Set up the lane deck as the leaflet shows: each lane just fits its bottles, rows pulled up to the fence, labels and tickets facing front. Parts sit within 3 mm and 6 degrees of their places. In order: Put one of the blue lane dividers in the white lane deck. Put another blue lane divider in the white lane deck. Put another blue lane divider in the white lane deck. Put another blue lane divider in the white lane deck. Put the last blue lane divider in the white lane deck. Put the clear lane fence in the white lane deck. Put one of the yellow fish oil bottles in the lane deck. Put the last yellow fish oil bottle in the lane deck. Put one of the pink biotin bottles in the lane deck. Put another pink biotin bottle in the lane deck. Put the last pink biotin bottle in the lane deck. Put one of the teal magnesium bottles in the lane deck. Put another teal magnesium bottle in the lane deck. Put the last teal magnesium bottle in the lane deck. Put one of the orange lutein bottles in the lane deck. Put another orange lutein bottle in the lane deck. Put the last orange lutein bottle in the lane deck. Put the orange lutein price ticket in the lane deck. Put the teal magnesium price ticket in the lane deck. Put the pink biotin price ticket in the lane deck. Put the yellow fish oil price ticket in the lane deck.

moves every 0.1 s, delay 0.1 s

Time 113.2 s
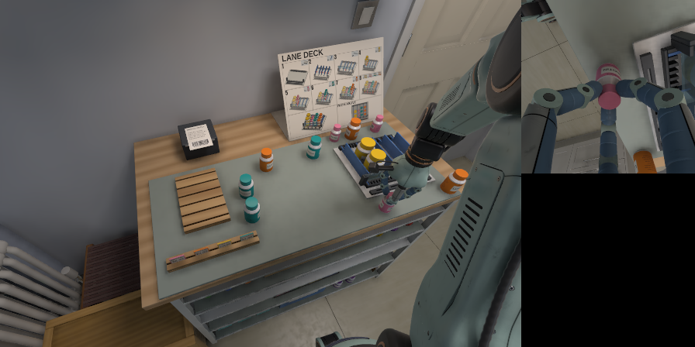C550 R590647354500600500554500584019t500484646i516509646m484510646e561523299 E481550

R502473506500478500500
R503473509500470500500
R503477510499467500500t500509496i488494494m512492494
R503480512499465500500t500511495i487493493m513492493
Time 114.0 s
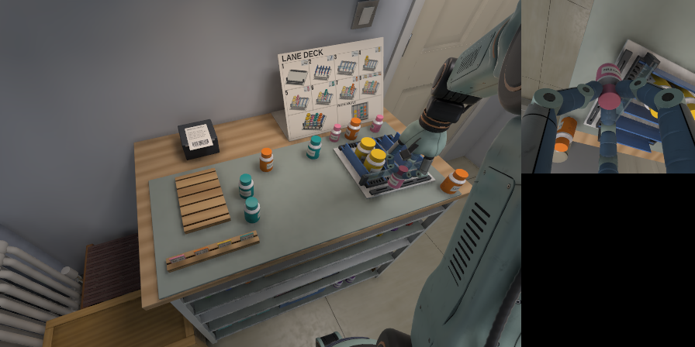C550 R593628363500600500473500596018t500485646i515509646m484510646e559521295 E481550

R505488519500465500500
R505490521500464500500
R506490521500464500500
R506492521501465500500
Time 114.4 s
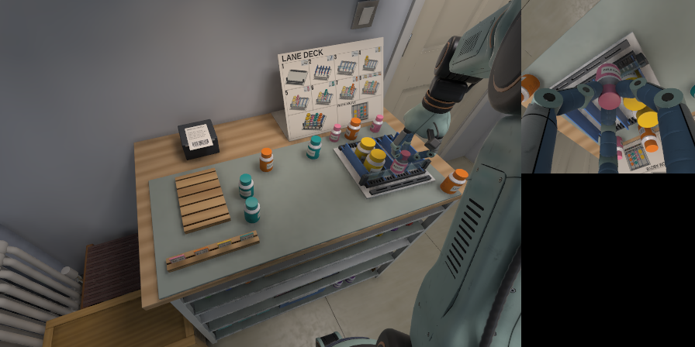C550 R595622371500600500427500569018t500485646i515509646m484510646e561524299 E481550

R506494522501465500500
R506495524500465500500
R507497525500468500500
R507504524501476500500
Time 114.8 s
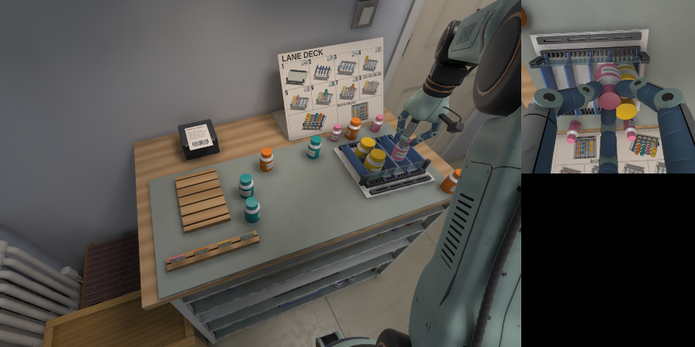C550 R598619381500600500402500522018t500485646i515509646m484510646e564529306 E481550

R506512522501484500500
R503522513500492500500
R501529504t500509496i488494494m513492493
R500527500t500508496i489494495m511493494
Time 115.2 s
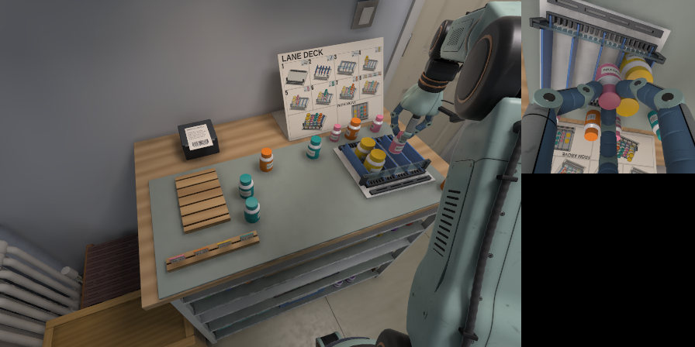C550 R600624390500600499400500496018t500485646i515509646m484510646e567536313 E481550

R500519499
R500509500t500508497i490495496m511493495
R500503500i490495495
hold
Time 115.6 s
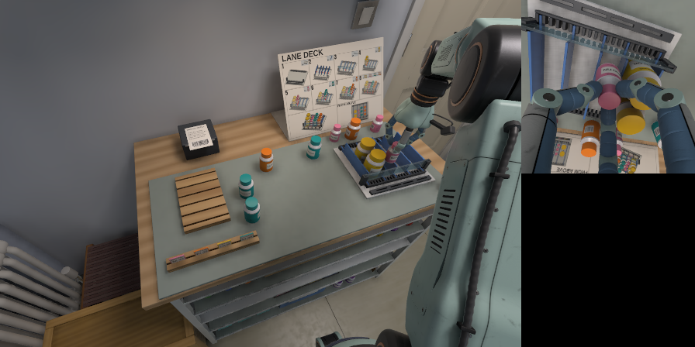C550 R600633390500600500400500496019t500484646i515509646m484510646e568538315 E481550

hold
R500502497501498502500
R500504495501496503500
R501507496
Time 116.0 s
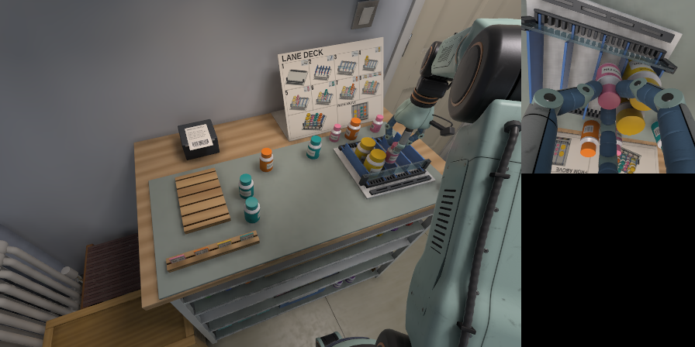C550 R600634389499600500400499494019t500484647i515509646m484509646e568538315 E481550

R501512498
R501519499
R500522498
R500520498
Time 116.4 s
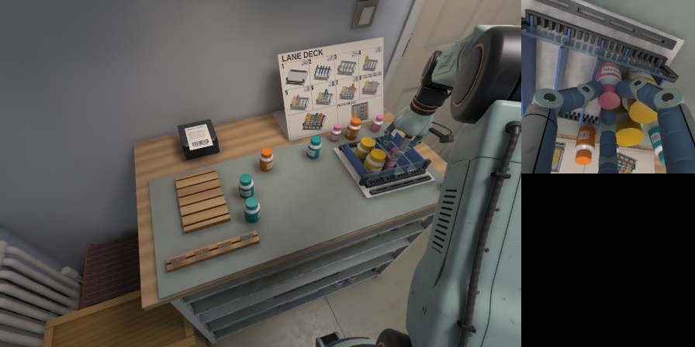C550 R601639388497600500400497492019t500484647i515509646m484509646e569539316 E481550

R501514498
R501509499
R500505500
R500503500
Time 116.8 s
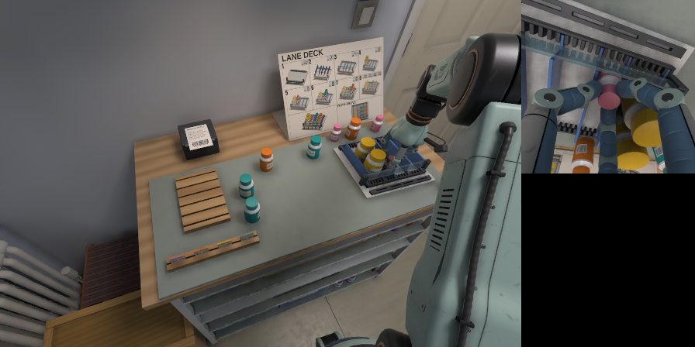C550 R601646387497600500400497492019t500484647i515509646m484509646e570541317 E481550

R500501500
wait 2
Rt500504498i495497498m506497497
Rt500499500i499500500m501500500
Rt500498500i502501500m498501500
Rt500496500i504502500m496502500
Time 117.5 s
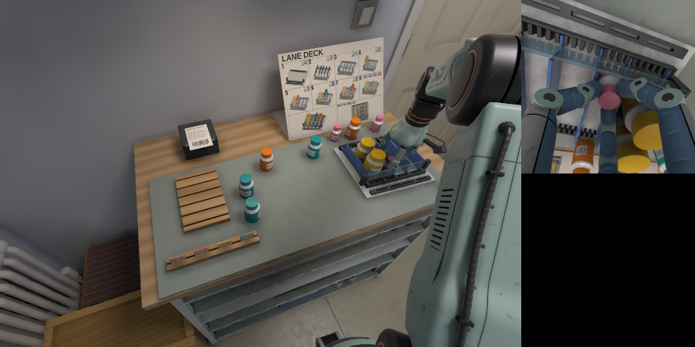C550 R601646387497600501400497492020t500484647i516510646m483510647e570541318 E481550

Rt500491500i507504500m493504500
Ri507504500
Ri503502500m497501500
Ri501500500
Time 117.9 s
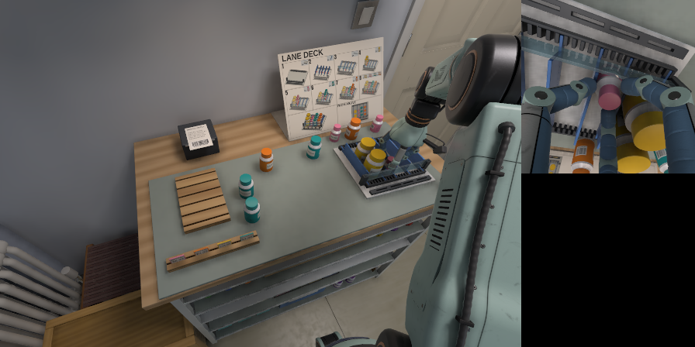C550 R601646387497600501400497492034t500476647i521513646m478513647e570541317 E481550

Rm501499500
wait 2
R500493500
R500485500
R500480500
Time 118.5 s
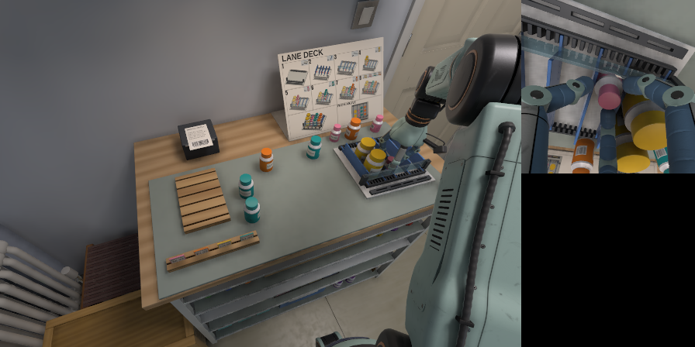C550 R601645387497600501400497492036t500474647i522513646m478513647e569541317 E481550

R500480500
R500487500
hold
R500500500
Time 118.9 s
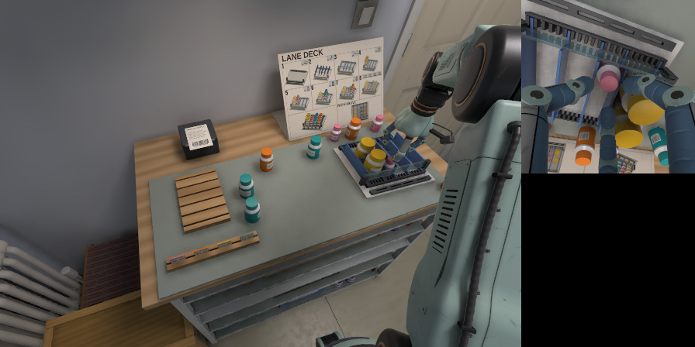C550 R601638387497600501400498492036t500474647i522513646m478513647e569538315 E481550

hold
hold
B500498500
B500495500
B500491500
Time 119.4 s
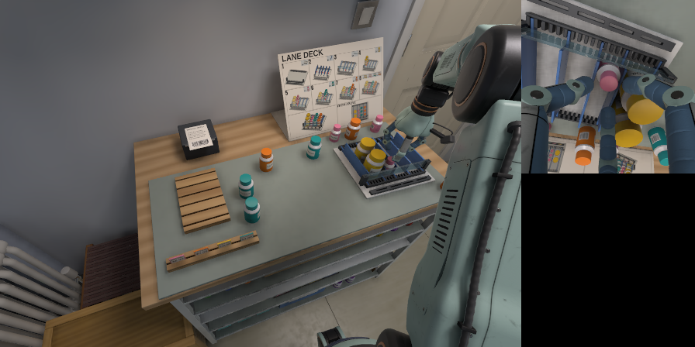C550 R601637387498600501400498492036t500474647i522513646m478513647e569538315 E481550

B500488500
B500484500
B500481500
B500479500
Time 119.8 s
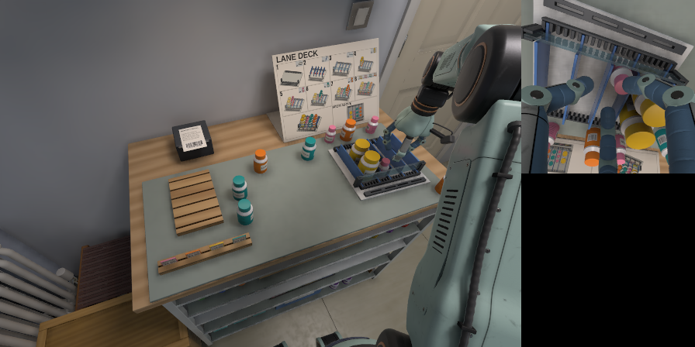C550 R601638387497600501400498492036t500474647i522513646m478513647e568538315 E481550

B500476500
B501473500
B501470500
B500468500
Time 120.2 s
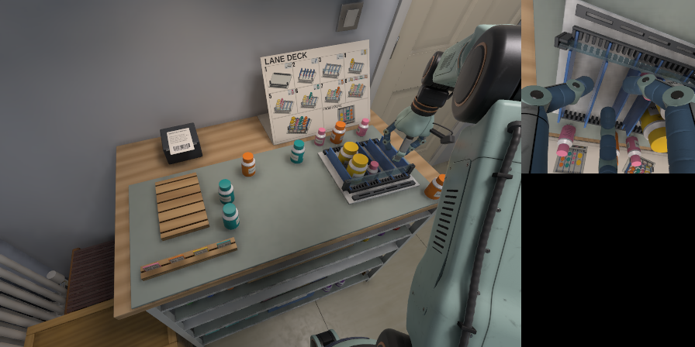C550 R601637387498600501400498492036t500474647i522513646m478513647e567538314 E481550

B500466500
B500465500
B500464500
B501463500
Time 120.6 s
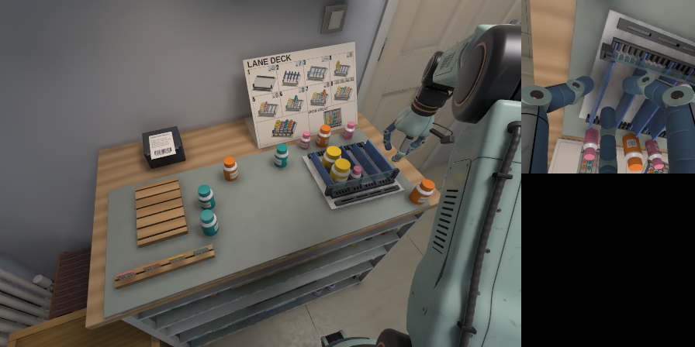C550 R601638387497600501400497492036t500474647i522513646m478513647e567538314 E481550

B501462500
B500461500
B500460500
B500461500
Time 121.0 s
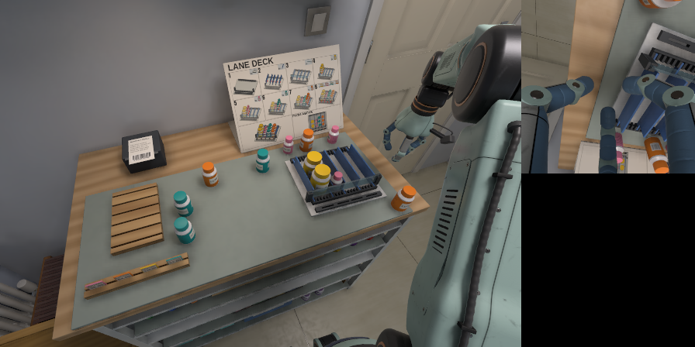C550 R601638387497600501400498492036t500474647i522513646m478513647e567538314 E481550

B501462500
B501462501
B500464501
B500466500
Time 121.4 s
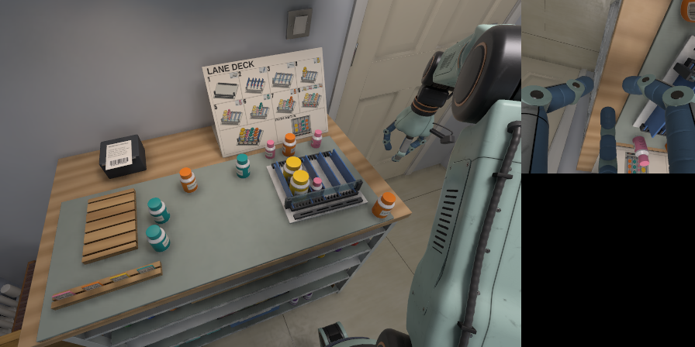C550 R601638387497600501400497492036t500474647i522513646m478513647e567538314 E481550

B500467499
B500469500
B500472500
B501474500
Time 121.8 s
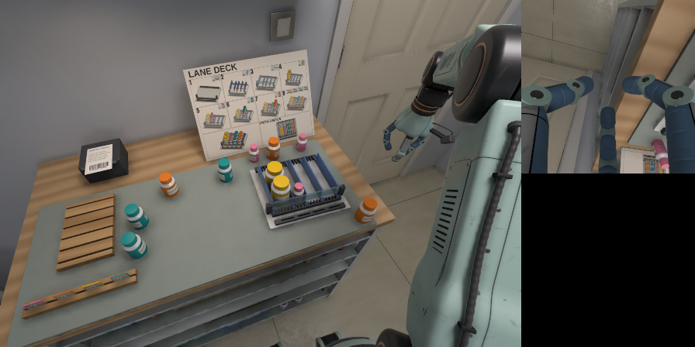C550 R601638387497600501400497492036t500474647i522513646m478513647e567538314 E481550

B501477500
B500480500
B500482500
B500486500
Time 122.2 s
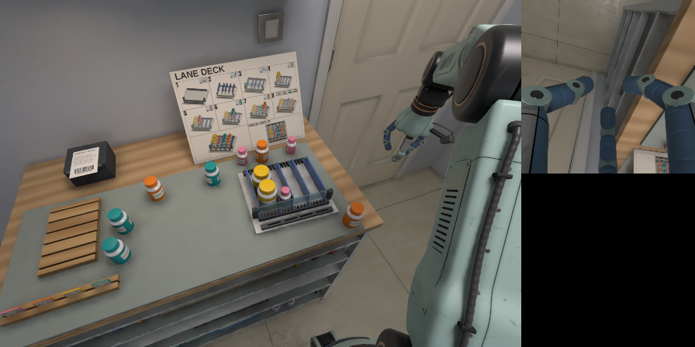C550 R601638387497600501400497492036t500474647i522513646m478513647e568538314 E481550

B500489500
B500493500
hold
hold
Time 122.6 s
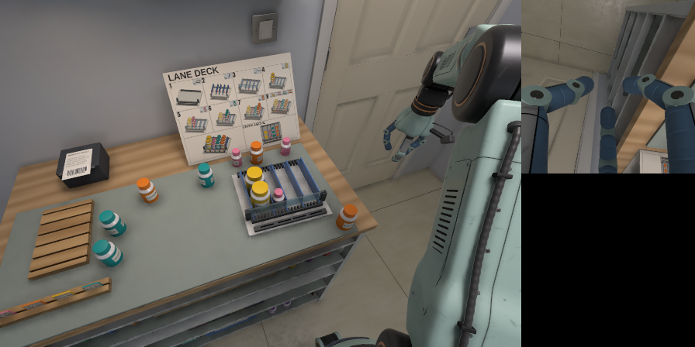C550 R601638387497600501400497492036t500474647i522513646m478513647e568538315 E481550

hold
hold
hold
E503501
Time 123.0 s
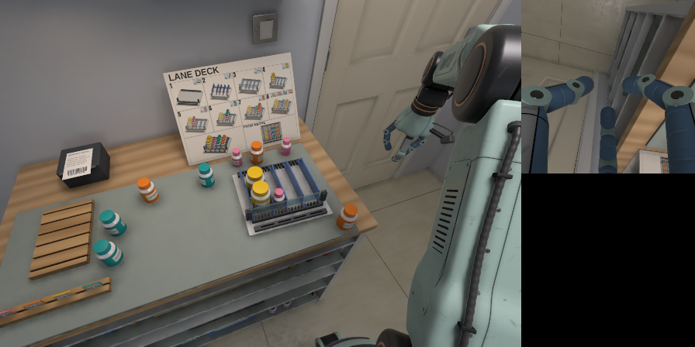C550 R601638387497600501400497492036t500474647i522513646m478513647e569538315 E481550

E521504
E549510
E573515
E580517
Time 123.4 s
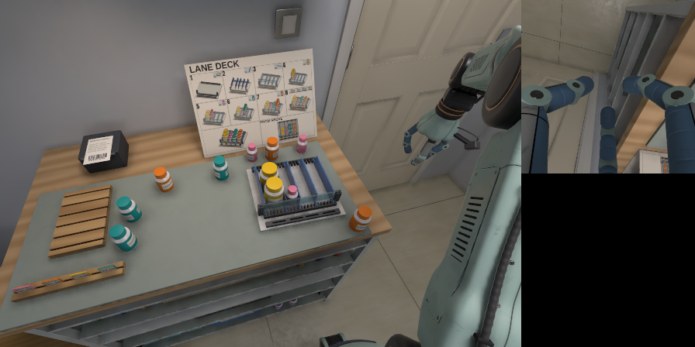C551 R618637375497600501400497504036t500474647i522513646m478513647e578538306 E488551

E563513
hold
hold
hold
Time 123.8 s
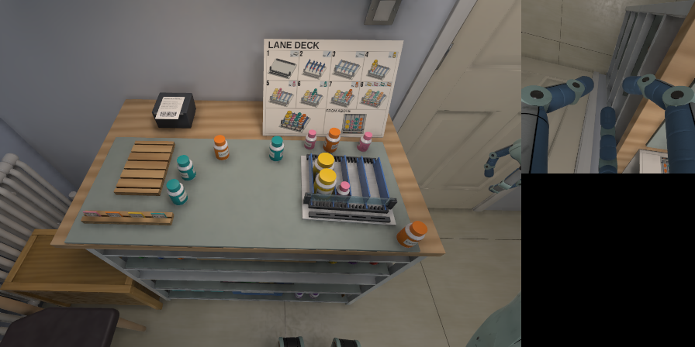C554 R650636341498600501404497529036t500474647i522513646m478513647e594537285 E502554

hold
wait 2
R499499501
R496495503500501500500
R491491507500502500500t500497500i503501501m497502500
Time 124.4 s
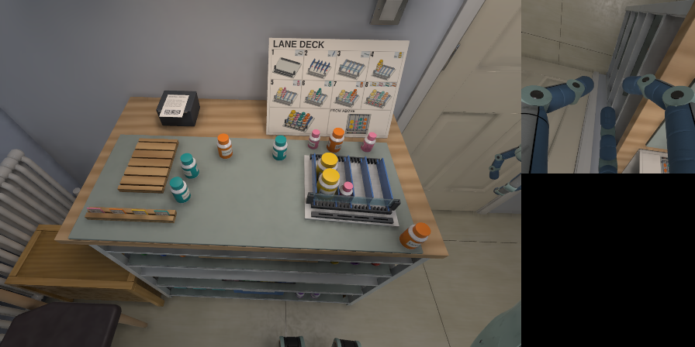C554 R651636339498600502405497530036t500474647i522513646m478513647e594537284 E503554

R482489515501506500500
R474490522501512499500i502501500
R467492527502521498500
R464494530503529498500
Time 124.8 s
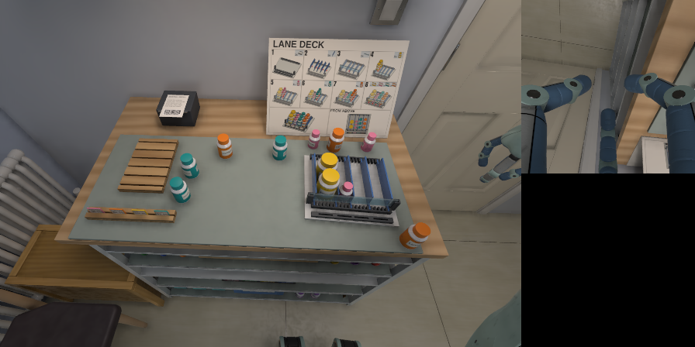C554 R642632347499600503410498543042t500471647i525514647m475514647e590535285 E503554

R462495531503533497500
R462498530502534497500
R462500531502535497500
R462501532502536496500
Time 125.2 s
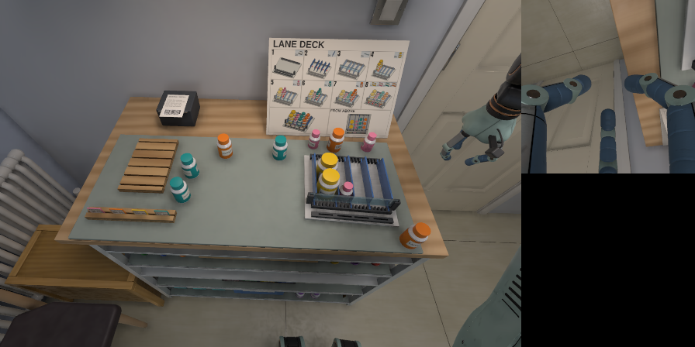C554 R625630361506600505441499581042t500471647i525514646m475515647e580533288 E503554

R463502532502535496500
R462502532501535496500
R463504532500535496500
R463506532500534496500
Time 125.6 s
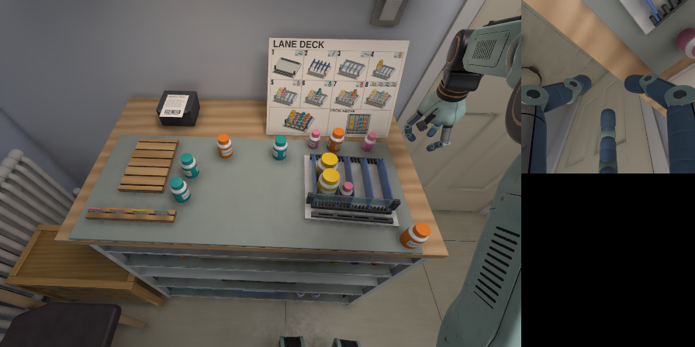C554 R609631374515599501489500599042t500471647i525514646m475515647e572537296 E503554

R462508533500534496500
R463509531499531496500
R468512528499522497500
R474514523500514499500
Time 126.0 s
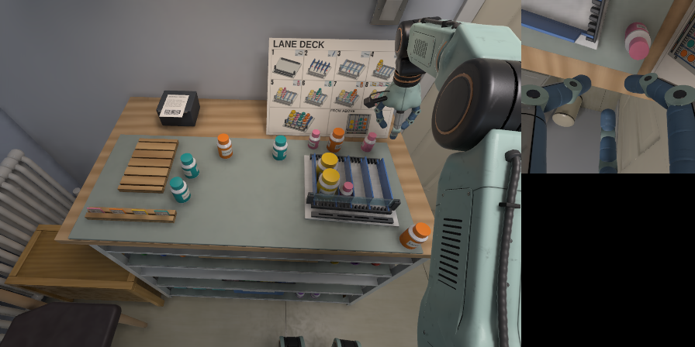C554 R593634388519598492536501593042t500471647i525514646m475515647e566550308 E503554

R483513515500507500500
R491511507
R496507503
hold
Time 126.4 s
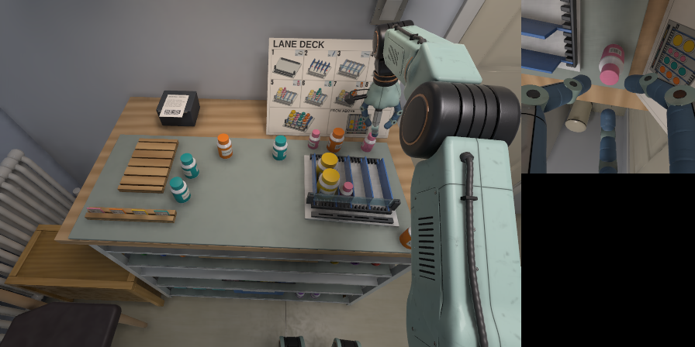C554 R587639393519598489544501590042t500471647i525514646m475515647e562562315 E503554

hold
hold
R499508499500495500500
R498516498500491500500
R499517498500493500500
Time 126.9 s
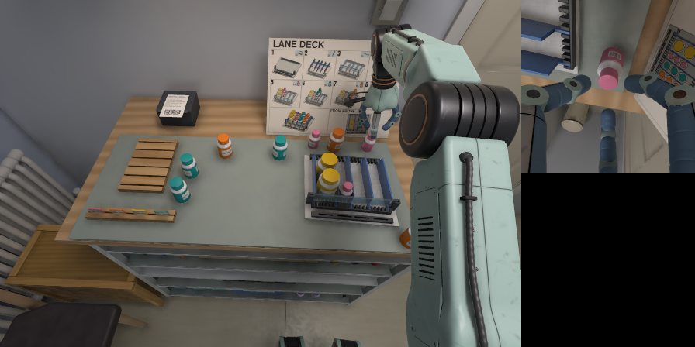C554 R587642393519598490540501592042t500471647i525514646m475515647e562562315 E503554

R500514500
R500509500
R500503500
R500500500
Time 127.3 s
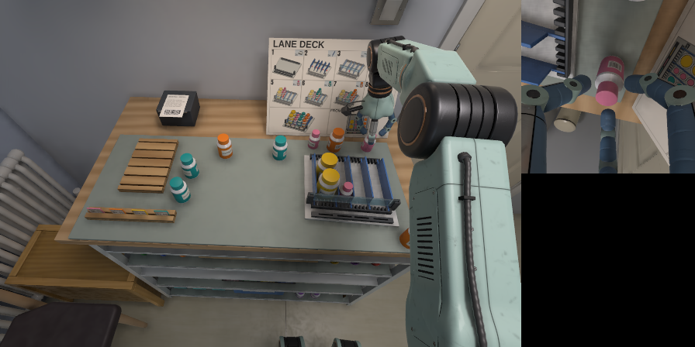C554 R586647393520598491536501593042t500471647i525514646m475515647e562562315 E503554

Rt500506500i496498500m505497500
hold
Rt500506500i496498500m505497500
Rt500506500i496498500m505497500
Rt500506500i496498500m505497500
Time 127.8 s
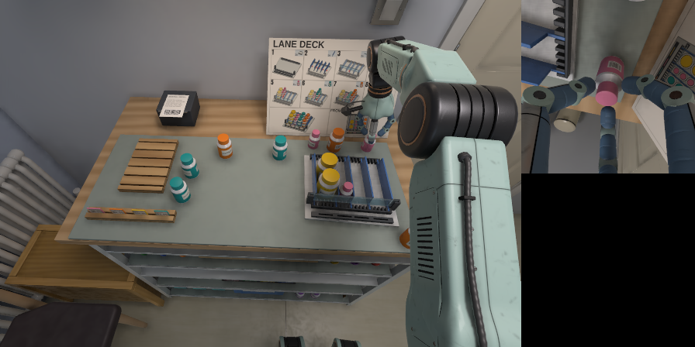C554 R586647393520598491536501593032t500477647i521512646m479512647e562562315 E503554

Rt500506500i496498500m505497500
Rt500506500i496498500m505497500
Rt500501499i496498500m501499499
Rt500502499i499500500m502499499
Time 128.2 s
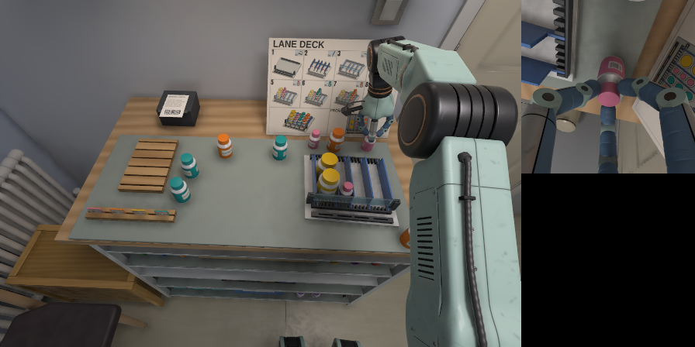C554 R586647393520598491536501593022t500483647i517510647m483510647e562562315 E503554

Rt500506497i494496497m508495496
Rt500511495i489494494m513492493
Rt500510496m513492494
Ri490494495m512493494
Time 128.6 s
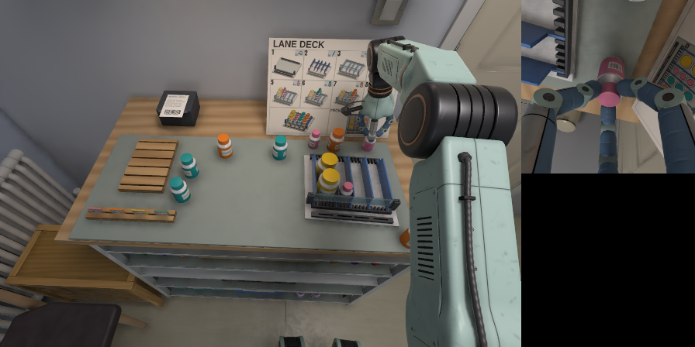C554 R586647393520598491536501593019t500484647i516509646m484509647e562562315 E503554

hold
hold
R500491500500501500500
R499482499500503500500
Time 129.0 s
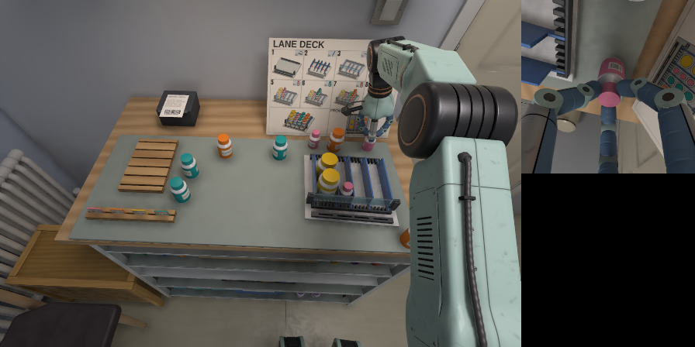C554 R586647393520598491536501593019t500484647i516509646m485509647e562562315 E503554

R496475494500512500500
R493473490500521500500
R491475487500529500500
R490481485500534501500m511492495
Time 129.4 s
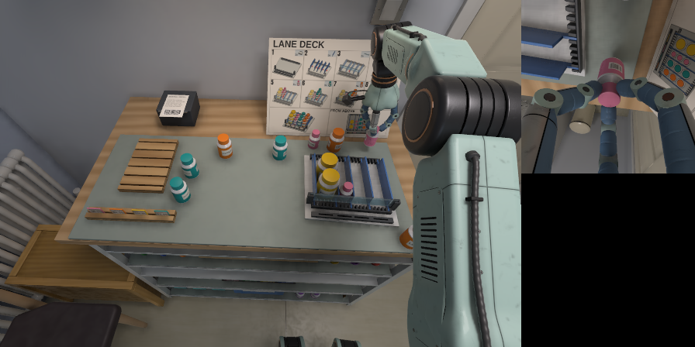C554 R585637391518598489552501586019t500484647i516509646m485509647e561558313 E503554

R490484484501536501500t500510496i488493494m512491494
R489486483501536501500t500511495i487493493m514490493
R488487482500536501500t500513494i485492492m515490491
R487490482500536500500
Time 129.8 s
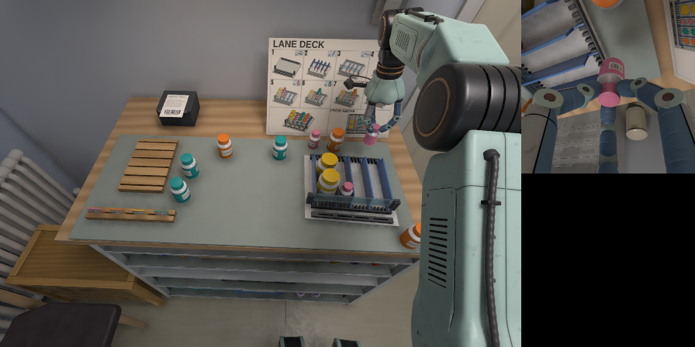C554 R580630384509598483588500548019t500484647i516509646m485509647e561552310 E503554

R487492481500535500500i486492492
R487492480500535501500
R487493480501536500500
R486495480501536500500
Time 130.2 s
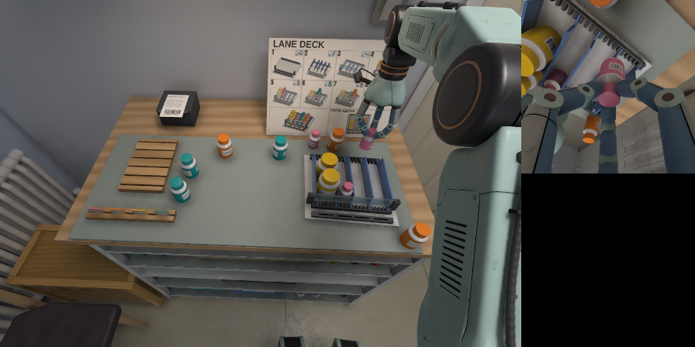C554 R574626376499598481600501496018t500484647i516509646m485509647e561543304 E503554

R486497480500535500500
R486498479500535500500
R486499479501536500500
R486501478501535500500
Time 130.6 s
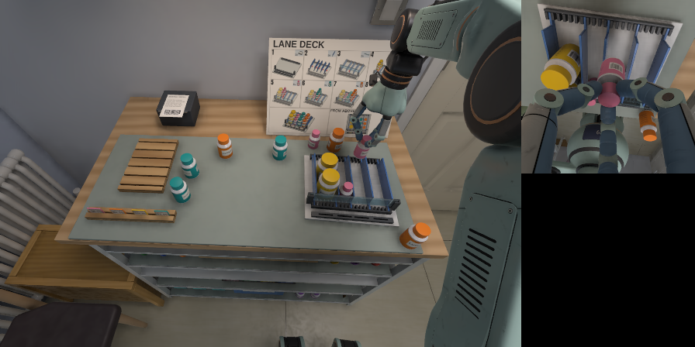C554 R567625367490598486584500445018t500484647i516509646m485509647e560533295 E503554

R486506478500530500500
R485511479499525500500
R489514486499515500500
R495514493500506500500
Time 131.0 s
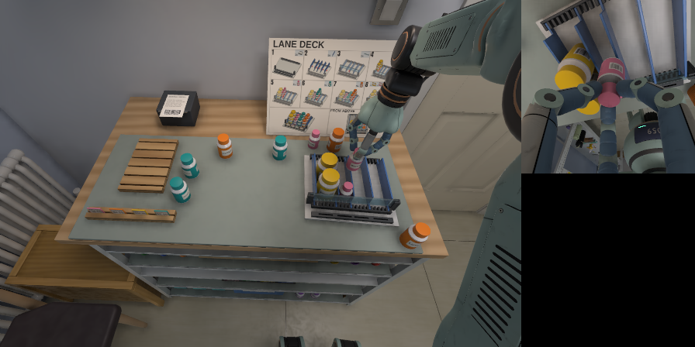C554 R561627358485599492550501413018t500484647i516509646m485509647e558525286 E503554

R498509497500502500500t500511495i488493494m513492493
Rt500509496i491494496m510493495
R500500500
Ri490494495
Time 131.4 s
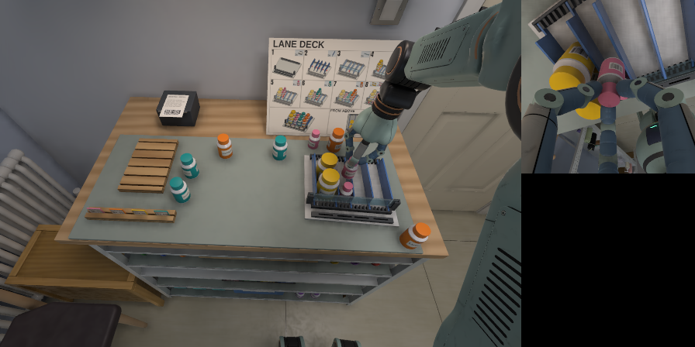C554 R559631355485599493545501411019t500484647i516509646m485509647e558525285 E503554

hold
R498503501
R495506501499501500500
R496510500
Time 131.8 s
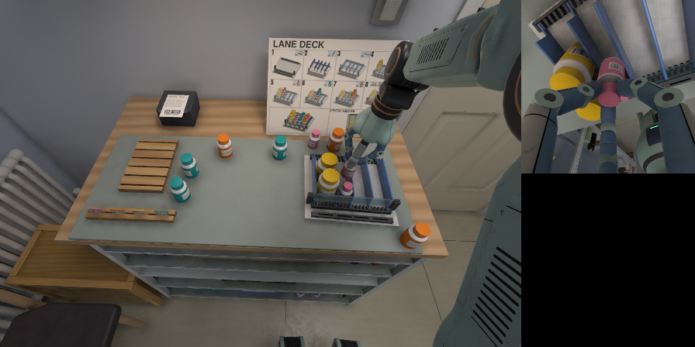C554 R559632356485599493545500411019t500484647i516509646m485509647e557525286 E503554

R499513500
R500518499
R500522498
R500520498
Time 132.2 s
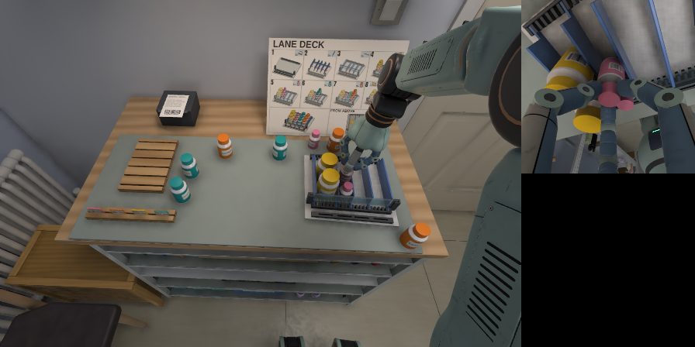C554 R558639355485598492544500410019t500484647i516509646m485509647e557527288 E503554

R500515498
R500509499
R500505500
hold
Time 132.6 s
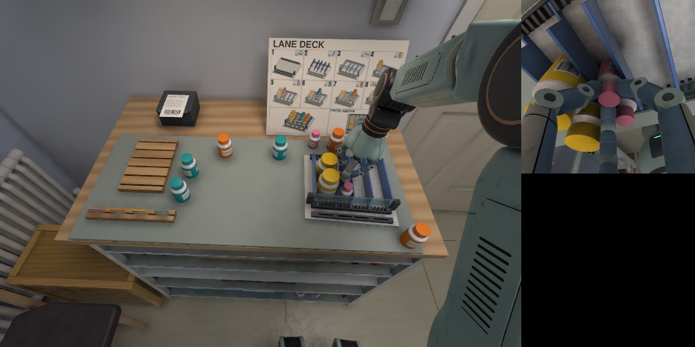C554 R558644355485598492544500410019t500484647i516509646m485509647e558529291 E503554

R500501500i489494495m511492494
Rt500511495i488493494m513491493
Rt500512494i486492493m514490492
Rt500510496i489494495m512492494
Rt500503498i496498498m504497498
Rt500499500i501501500m499501500
Rt500497500i503502500m497502500
Rt500495500i505502500m496502500
Rt500492500i506503500m495502500
